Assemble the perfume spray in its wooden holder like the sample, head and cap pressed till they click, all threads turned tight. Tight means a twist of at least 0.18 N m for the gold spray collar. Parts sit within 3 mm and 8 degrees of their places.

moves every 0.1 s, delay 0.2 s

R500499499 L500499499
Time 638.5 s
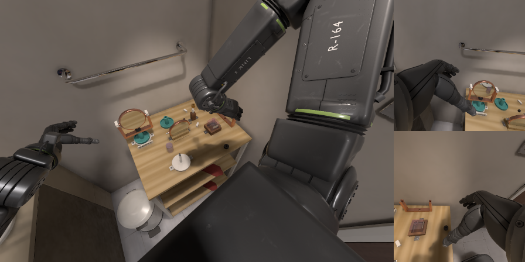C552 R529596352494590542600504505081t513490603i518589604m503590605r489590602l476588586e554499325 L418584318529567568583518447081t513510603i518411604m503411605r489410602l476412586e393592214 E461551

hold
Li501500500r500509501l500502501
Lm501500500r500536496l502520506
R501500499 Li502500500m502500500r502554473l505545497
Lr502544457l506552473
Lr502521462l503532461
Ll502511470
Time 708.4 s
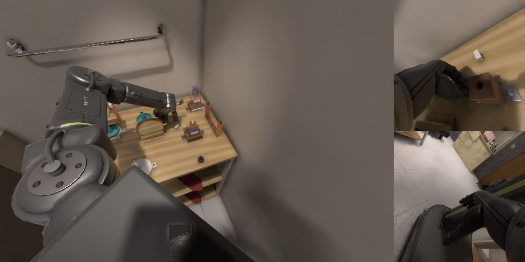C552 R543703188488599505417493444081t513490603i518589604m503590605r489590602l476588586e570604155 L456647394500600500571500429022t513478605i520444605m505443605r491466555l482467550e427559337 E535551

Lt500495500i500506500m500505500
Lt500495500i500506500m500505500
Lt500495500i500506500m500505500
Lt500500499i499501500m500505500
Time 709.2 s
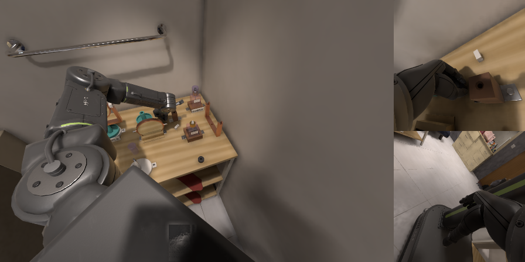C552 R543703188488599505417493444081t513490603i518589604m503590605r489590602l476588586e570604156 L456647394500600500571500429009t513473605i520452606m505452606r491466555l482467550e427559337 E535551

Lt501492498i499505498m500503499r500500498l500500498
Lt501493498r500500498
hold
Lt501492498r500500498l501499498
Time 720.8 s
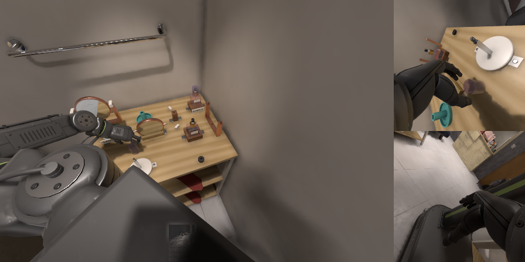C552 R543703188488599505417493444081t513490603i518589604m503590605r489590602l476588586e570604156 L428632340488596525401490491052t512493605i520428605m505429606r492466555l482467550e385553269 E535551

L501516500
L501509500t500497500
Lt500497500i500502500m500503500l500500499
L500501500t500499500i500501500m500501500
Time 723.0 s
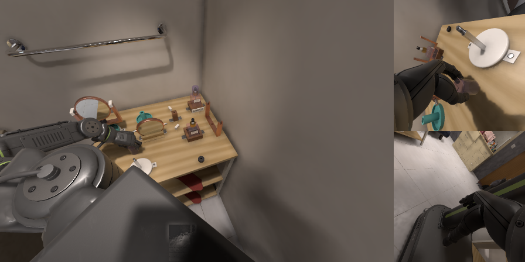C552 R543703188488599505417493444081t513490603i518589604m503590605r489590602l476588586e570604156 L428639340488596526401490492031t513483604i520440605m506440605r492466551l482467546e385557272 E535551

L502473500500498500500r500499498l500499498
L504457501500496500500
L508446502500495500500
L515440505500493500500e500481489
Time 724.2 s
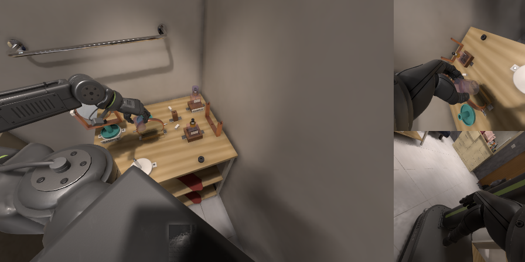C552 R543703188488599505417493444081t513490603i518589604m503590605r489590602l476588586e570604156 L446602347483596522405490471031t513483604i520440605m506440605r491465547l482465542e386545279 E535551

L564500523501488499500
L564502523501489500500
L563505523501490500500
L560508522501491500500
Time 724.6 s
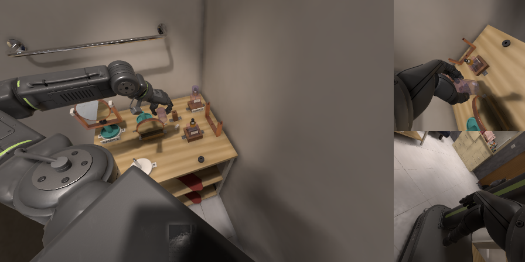C552 R543703188488599505417493444081t513490603i518589604m503590605r489590602l476588586e570604156 L470599356479596518411489456031t513483604i520440605m506440605r491465547l482465542e393549303 E535551

L553512519501493500500
L539517513501495500500
L525520508501497500500
L512516504501498500500
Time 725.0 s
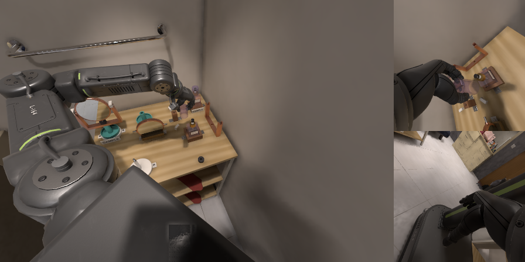C552 R543703188488599505417493444081t513490603i518589604m503590605r489590602l476588586e570604156 L491601364477596516417489446031t513483604i520440605m506440605r491465547l482465542e409554325 E535551

hold
hold
hold
hold
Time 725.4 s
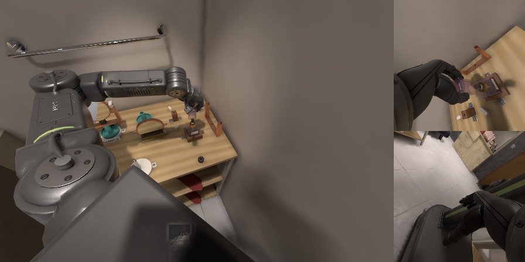C552 R543703188488599505417493444081t513490603i518589604m503590605r489590602l476588586e570604156 L498607366476596516418489443031t513483604i520440605m506440605r491465547l482465542e416557330 E535551

Lm499508497r500499500
hold
L499499498
hold
hold
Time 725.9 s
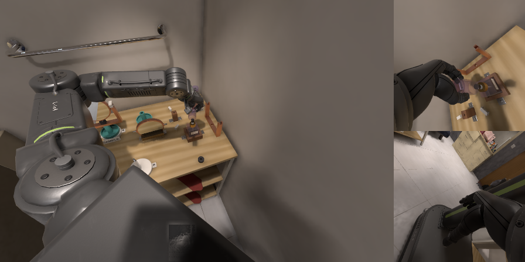C552 R543703188488599505417493444081t513490603i518589604m503590605r489590602l476588586e570604156 L498607366477596516418490443031t513483604i520440605m505440605r491464547l482465542e416557330 E535551

L499499499
hold
hold
L500507499500500498500
L500515499501500496500
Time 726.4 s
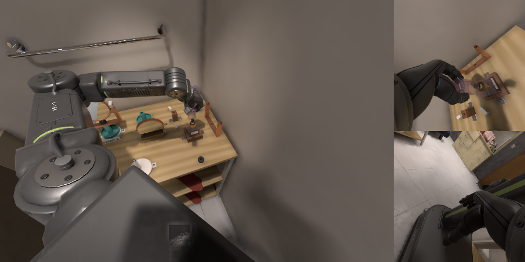C552 R543703188488599505417493444081t513490603i518589604m503590605r489590602l476588586e570604156 L497607366477596516418490443031t513483604i520440605m505440605r491464547l482465542e415557330 E535551

L500521500
L500521500
L500518500
L500514499
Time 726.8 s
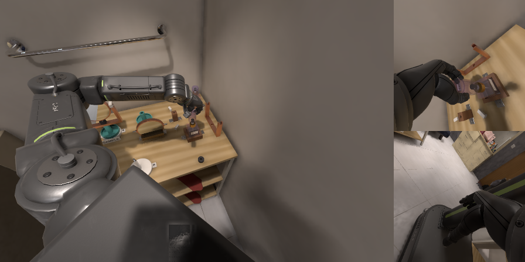C552 R543703188488599505417493444081t513490603i518589604m503590605r489590602l476588586e570604156 L498611366479596517418492443031t513483604i520440605m505440605r491464547l482465542e415558329 E535551

hold
hold
hold
L500499498
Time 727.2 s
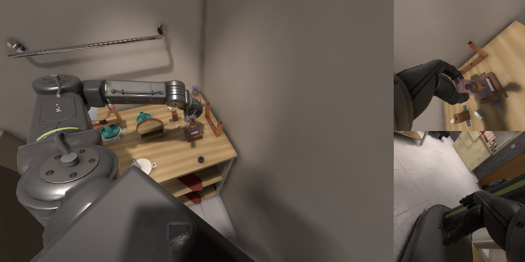C552 R543703188488599505417493444081t513490603i518589604m503590605r489590602l476588586e570604156 L498617366480597517418493443031t512483604i519440605m505440605r491464547l482465542e415559329 E535551

L500497498
hold
L499499499
L500500499
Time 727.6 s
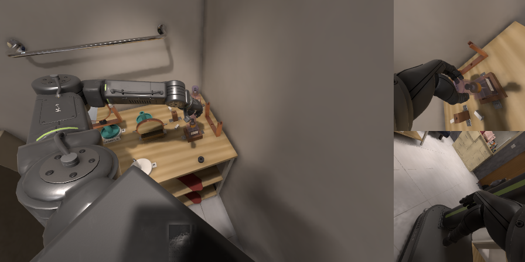C552 R543703188488599505417493444081t513490603i518589604m503590605r489590602l476588586e570604156 L498616366480597517418493443031t512483604i519440605m505440605r491464547l482465542e415559329 E535551

L500502499
L500502499
L500503499
hold
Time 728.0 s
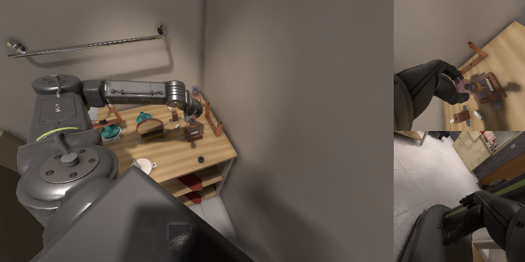C552 R543703188488599505417493444081t513490603i518589604m503590605r489590602l476588586e570604156 L498617366480597517418493443031t512483604i519440605m505440605r491464547l482465542e415559329 E535551

hold
hold
L500503499t501482496i500509498m500510497
L500507499t503471491i499515496m500515495l500500501
L499510499t503466487i498518494m500517493
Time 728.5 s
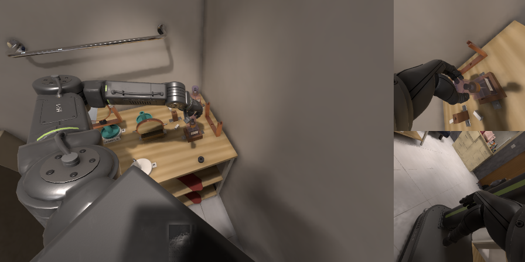C552 R543703188488599505417493444081t513490603i518589604m503590605r489590602l476588586e570604156 L498617366480596517418493443031t512483604i519440605m505440605r491464547l482465542e415559329 E535551

L499510500t503465486i498518494m500518492
L500509500i498518494
L500508499t504465486
L500508499
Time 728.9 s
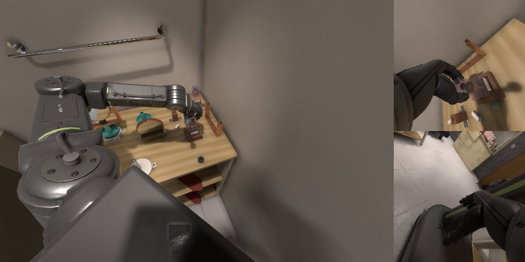C552 R543703188488599505417493444081t513490603i518589604m503590605r489590602l476588586e570604156 L498620366480597517418493443029t512482604i520441605m505441605r491464547l481465543e415560329 E535551

L499508499
L499510499
L499512499
Lt508464486i497517495m499518493l500500499
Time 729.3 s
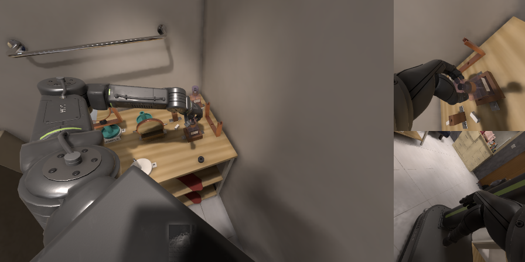C552 R543703188488599505417493444081t513490603i518589604m503590605r489590602l476588586e570604156 L498622366480596517418493443029t510483604i521441605m506441604r491464547l481465543e416561330 E535551

L498511499t507464486m499517494
hold
hold
L498507500t505472491i499513497m500513496
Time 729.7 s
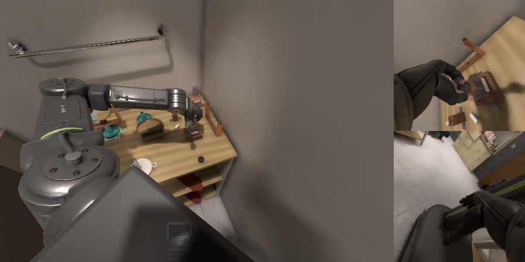C552 R543703188488599505417493444081t513490603i518589604m503590605r489590602l476588586e570604157 L498623366480596518418494443029t509483604i520442605m505441604r491464547l481465542e416561330 E535551

L498504500t502490498i500504499m500505499
L498501500t500501500i500499500m501500500
L498499499t500501500m500499500
L498498499t500501500i500498500m500498500
L499495499t500502500i500498500m500498500
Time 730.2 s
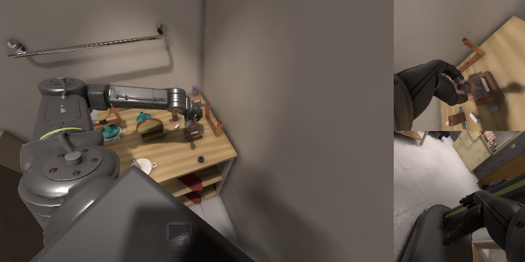C552 R543703188488599505417493444081t513490603i518589604m503590605r489590602l476588586e570604156 L498623366480596517418493443032t509485604i520440605m505440604r491464547l481465542e416561330 E535551

L499486499t501506500i500494500m500495500r500501501l500500501
L499474499t502510500i500488500m500488500r500500503l500500503
L498461496t503508500r500501504l501503504
L497454491i500494500m500494500r500503504l501501503
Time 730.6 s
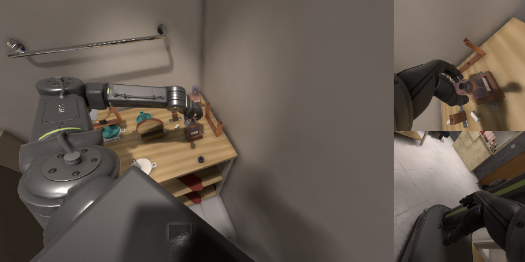C552 R543703188488599505417493444081t513490603i518589604m503590605r489590602l476588586e570604156 L498621366480597517418493443037t509487604i520437605m505437604r491464547l481465542e416561329 E535551

L494455481t502501500r500502504l501502503
L490461471m500500501
L487471464r500500502l501501502
L487480463r500500502
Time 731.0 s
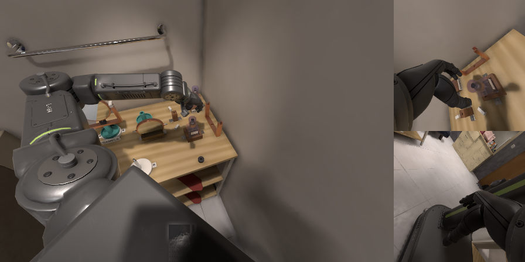C552 R543703188488599505417493444081t513490603i518589604m503590605r489590602l476588586e570604156 L496605362480597517418493443055t512495604i520427605m505427605r492467553l482467547e413557327 E535551

L489488467l500500501
L491493474l500500501
L494496484
Ll500500501
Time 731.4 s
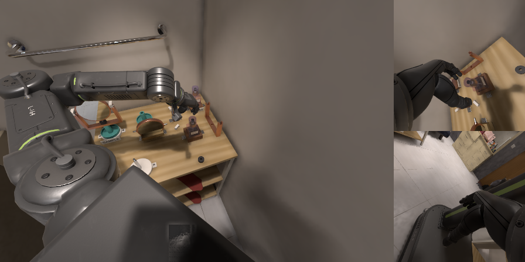C552 R543703188488599505417493444081t513490603i518589604m503590605r489590602l476588586e570604156 L492598350480596517418493443055t512494604i520427605m505427605r492467555l482468549e407553322 E535551

hold
hold
hold
hold
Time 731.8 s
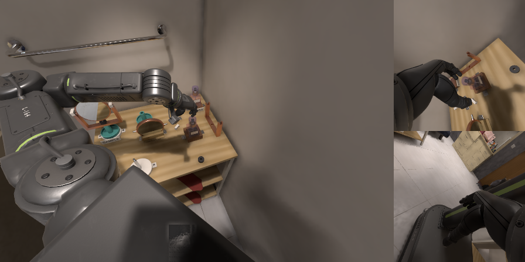C552 R543703188488599505417493444081t513490603i518589604m503590605r489590602l476588586e570604156 L491597347480596517418493443055t512494604i520427605m505427605r492467555l482468550e405553321 E535551

hold
hold
L500500499
hold
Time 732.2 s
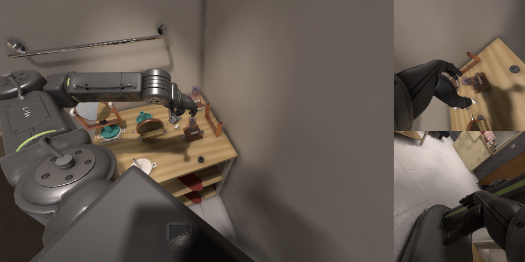C552 R543703188488599505417493444081t513490603i518589604m503590605r489590602l476588586e570604156 L491597347480597517418493443055t512494604i520427605m505427605r492467555l482468550e405553321 E535551

hold
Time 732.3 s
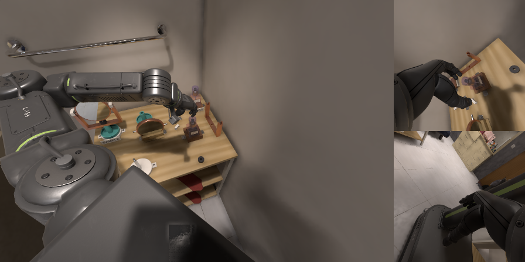C552 R543703188488599505417493444081t513490603i518589604m503590605r489590602l476588586e570604156 L491597347480597517418493443055t512494604i520427605m505427605r492467555l482468550e405553321 E535551

hold
hold
hold
hold
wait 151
done
